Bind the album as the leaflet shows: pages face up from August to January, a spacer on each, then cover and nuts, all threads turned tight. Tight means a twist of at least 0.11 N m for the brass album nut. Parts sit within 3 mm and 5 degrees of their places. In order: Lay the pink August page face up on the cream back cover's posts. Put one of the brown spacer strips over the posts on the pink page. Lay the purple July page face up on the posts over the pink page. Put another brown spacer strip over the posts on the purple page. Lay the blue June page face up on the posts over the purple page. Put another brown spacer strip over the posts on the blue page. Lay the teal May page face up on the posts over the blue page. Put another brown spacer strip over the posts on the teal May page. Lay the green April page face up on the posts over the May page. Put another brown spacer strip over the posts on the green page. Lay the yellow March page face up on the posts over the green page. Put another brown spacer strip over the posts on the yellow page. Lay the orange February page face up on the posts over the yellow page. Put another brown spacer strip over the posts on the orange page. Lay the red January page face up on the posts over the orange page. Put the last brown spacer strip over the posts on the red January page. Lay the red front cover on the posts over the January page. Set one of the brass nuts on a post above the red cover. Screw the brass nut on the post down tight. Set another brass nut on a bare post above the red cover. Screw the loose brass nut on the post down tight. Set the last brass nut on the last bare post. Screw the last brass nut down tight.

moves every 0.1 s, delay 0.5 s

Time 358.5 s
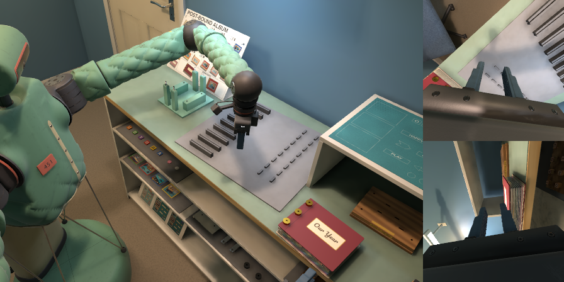C543 R567716358575499567507599493026e412667290 L527694458499600501514499599037e485656576

hold
hold
hold
hold
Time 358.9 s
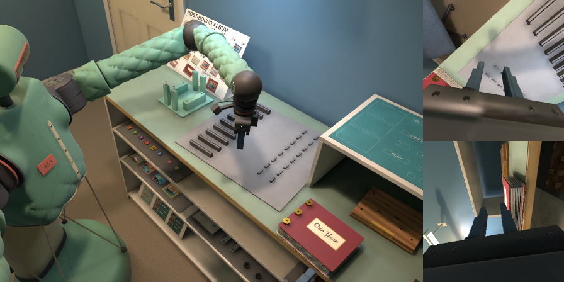C543 R567716358575499567507599493026e412667290 L527694458499600501514499599037e485656576

done
